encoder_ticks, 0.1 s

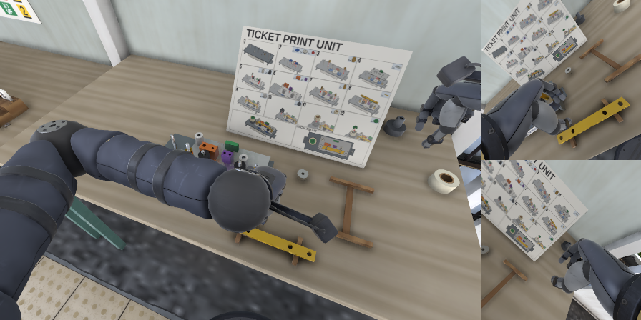R joints 115 84 -98 127 72 -79 54, 470 -370 1052, 0 0 -100, 98 -18 0, 19, tips 15 23 125, 15 71 126, 6 43 74, -10 41 66, -21 39 60. L joints 76 14 -87 132 41 -98 86, 369 -65 940, 2 0 -100, -91 41 -2, 41, tips 15 -19 124, 24 -74 125, 7 -75 125, -10 -41 66, -21 -39 60. Torso joints 665. Base. Head 0 50. Camera 139 -12 1373, 64 1 -77, 0 -100 -1
3354,3002,927,3488,2863,1149,2659,19,15,23,125,15,71,126,6,43,74,-10,41,66,-21,39,60,2918,2205,1062,3545,2514,928,3031,41,15,-19,124,24,-74,125,7,-75,125,-10,-41,66,-21,-39,60,665,0,0,2048,2048,2617

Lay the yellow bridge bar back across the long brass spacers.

3354,3001,927,3487,2863,1149,2660,18,16,23,125,15,70,126,6,44,75,-10,41,65,-21,39,60,2875,2174,1011,3558,2461,898,3086,41,15,-18,124,24,-75,125,7,-75,125,-10,-41,65,-21,-39,59,665,0,0,2048,2048,2617
